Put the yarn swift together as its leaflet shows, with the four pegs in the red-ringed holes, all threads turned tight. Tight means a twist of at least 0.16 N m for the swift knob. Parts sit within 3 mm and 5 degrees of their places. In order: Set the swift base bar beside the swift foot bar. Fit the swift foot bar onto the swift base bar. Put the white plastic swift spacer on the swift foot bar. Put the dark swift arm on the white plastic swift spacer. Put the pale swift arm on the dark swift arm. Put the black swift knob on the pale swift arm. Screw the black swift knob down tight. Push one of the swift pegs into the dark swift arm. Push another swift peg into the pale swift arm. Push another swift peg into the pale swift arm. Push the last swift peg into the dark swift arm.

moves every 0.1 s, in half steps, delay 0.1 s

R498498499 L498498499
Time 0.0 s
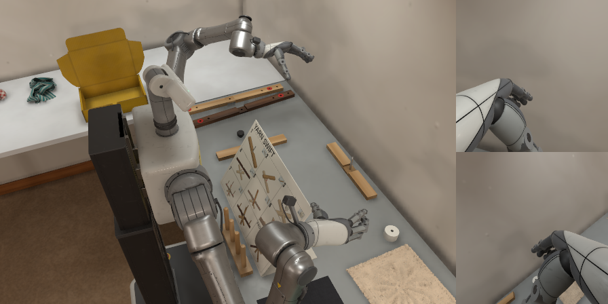C544 R558706402533543584593500463104t509490633i525612635m507613635r489613631e497763338 L556700564564555447428519433104t509510633i525388635m506387635r489387631e440705624

R498494499 L498494499
R497482501e500482500 L497480501e502484501
R497464501e499466502 L497464501e500466500
R496450500e502454501 L496450500e502454501
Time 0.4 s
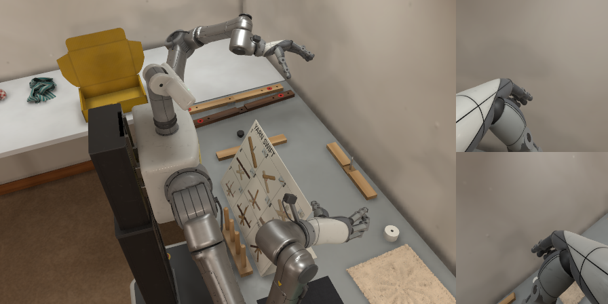C544 R558702402533543584593500463104t509490633i525612635m507613635r489613631e497759338 L557696564564555447428519433104t509510633i525388635m506387635r489387631e440701624

R496444498e506446496 L496446498e504454500
R498448499e506448496 L498446499e504456500
R498454499e503454499 L498452499e503458499
R498458499e500460500 L497458501e502460501
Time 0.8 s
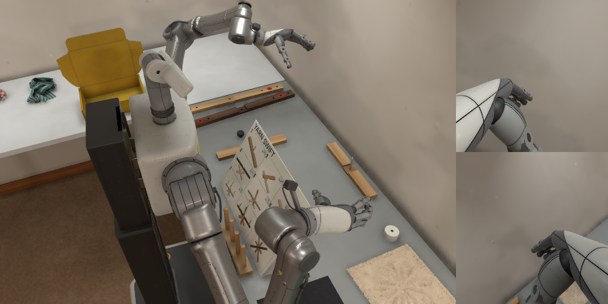C544 R558692402533543584593500463104t509490633i525612635m507613635r489613631e498750337 L556686564564556447428519433104t509510633i525388635m506387635r489387631e440693624

R497464501e498466504 L497464501e500464500
R497476501e494478508 L498476499e500472500
L498490499
hold
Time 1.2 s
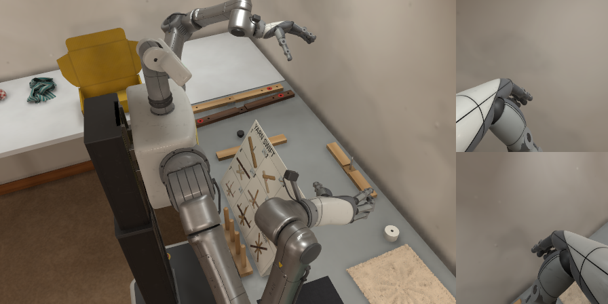C544 R558686402533543584593500463104t509490633i525612635m507613635r489613631e497743338 L557680564564556447428519433104t509510633i525388635m506387635r489387631e440685624

hold
hold
hold
L496498498
L494496490493502501500
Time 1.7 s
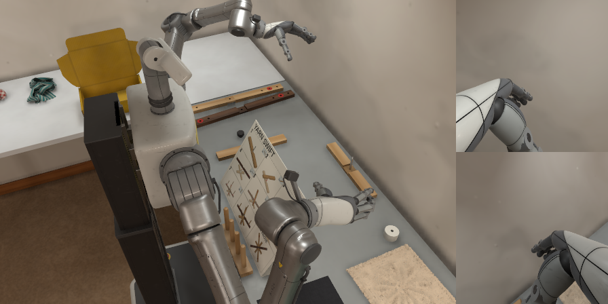C544 R558686402533543584593500463104t509490633i525612635m507613635r489613631e497743338 L557680564564556447428519433104t509510633i525388635m506387635r489387631e440684624

L491496478481504502500e497498501
L487492462470508503500e498490499
L482486446456510507500e500488500
L475480434441512511500e498486499
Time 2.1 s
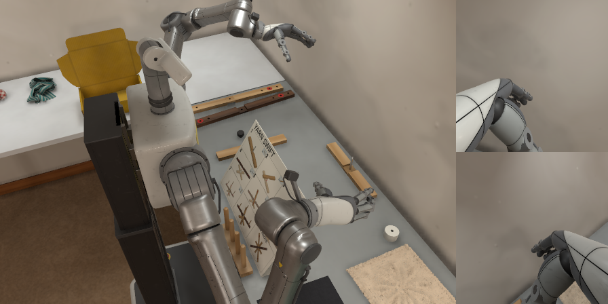C544 R558686402533543584593500463104t509490633i525612635m507613635r489613631e496743338 L554679556559544433424502435104t509510633i525388635m506387635r489387631e440683624

L469472427426512514500e496484498
L468460426411512521500e496482498
L467448432399510528500e496482498
L469438445388508536500e495480497
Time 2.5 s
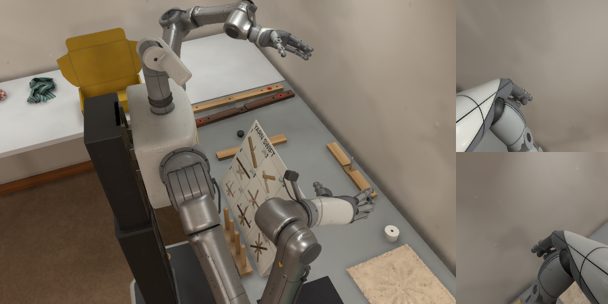C544 R558686402533543584593500463104t509490633i525612635m507613635r489613631e497743338 L548669540550503414424454455104t509510633i525388635m506387635r489387631e438678624

L475430461378504544500e492480498
L486424484368498550500e490480497
L499428511360494558500e488482496
L515436537354490564500
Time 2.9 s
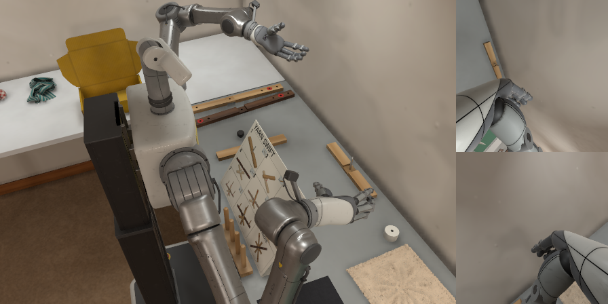C544 R558686402533543584593500463104t509490633i525612635m507613635r489613631e497743338 L545652537562448441451416522104t509510633i525388635m506387635r489387631e435672623

L529452563351484567500
L538474586349476566500
L542502604348470563500
L538528617348462558500e483478494
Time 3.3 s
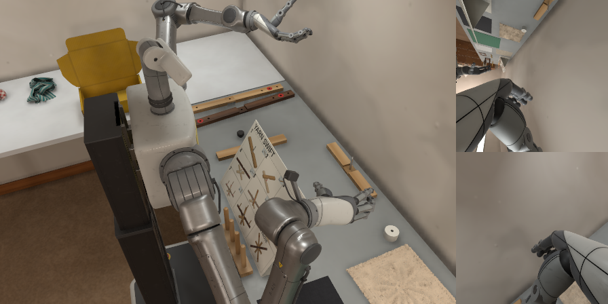C544 R558686402533543584593500463104t509490633i525612635m507613635r489613631e497743338 L555646557591461513473466590104t509510633i525388635m506387635r489387631e432667621

L530554624353456554500e481476493
L516572626359450546500e482478491
L502588622369442540500e481478493
L486596614380438534500
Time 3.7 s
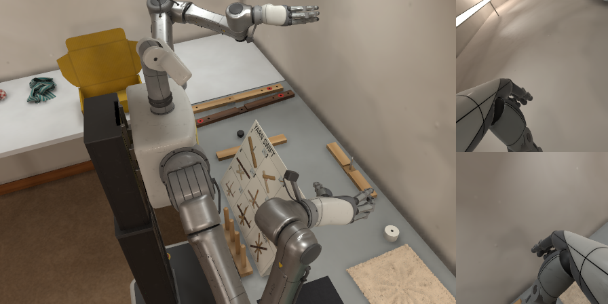C544 R558686402533543584593500463104t509490633i525612635m507613635r489613631e497743338 L559664585580532550440543568104t509510633i525388635m506387635r489387631e428662620

L472600602392436529500
L460600590405434524500
L454592575420436521500
L450582560436442517500
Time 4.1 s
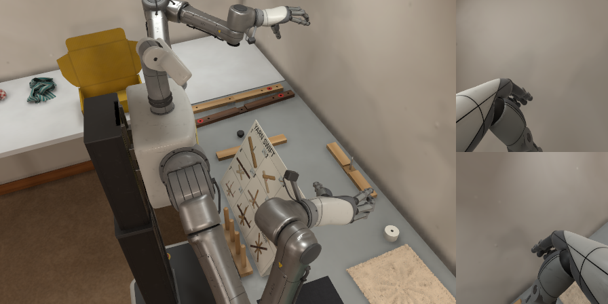C544 R558686402533543584593500463104t509490633i525612635m507613635r489613631e497743338 L551687604548579538416554495104t509510633i525388635m506387635r489387631e423659618

L452570548449448513500
L456554534462456510500
L465538525473468509500
L478522513486480506500
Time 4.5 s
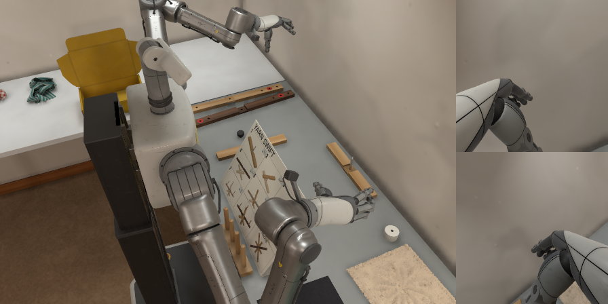C544 R558686402533543584593500463104t509490633i525612635m507613635r489613631e497743338 L542700611532592524420540454104t509510633i525388635m506387635r489387631e421657617

L488510505494490504500
hold
hold
hold
hold
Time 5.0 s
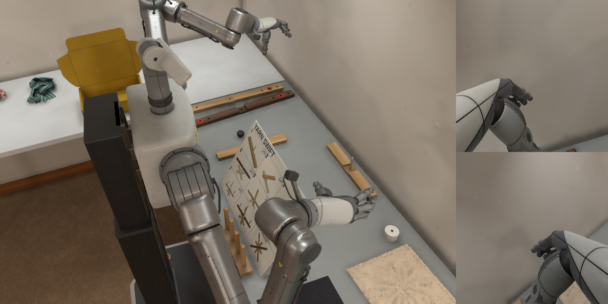C544 R558686402533543584593500463104t509490633i525612635m507613635r489613631e497743338 L541701612529593523422537450104t509510633i525388635m506387635r489387631e421657617

hold
L496496498
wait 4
Lr500504501
Lr499525499
